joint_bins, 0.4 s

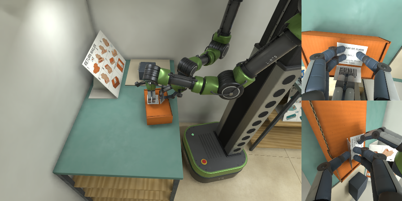R joints -37 0 105 -6 -103 44, 491 -18 951, 71 -14 -69, 69 -7 72, 6, tips 0 -12 145, 12 12 145, -12 11 146. L joints -21 22 78 38 -87 107, 559 -32 940, 1 0 -100, -9 -100 0, 24, tips 0 19 144, 12 -23 145, -12 -20 145. Torso joints 739. Base. Camera 673 651 1646, -11 -68 -73, -98 18 -2

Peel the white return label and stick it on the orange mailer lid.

122 121 136 128 127 134 43 128 125 129 128 129 128 128 128 128 128 127 130 128 128 128 42 128 131 130 128 128 128 128 126 129 128 128 128 128
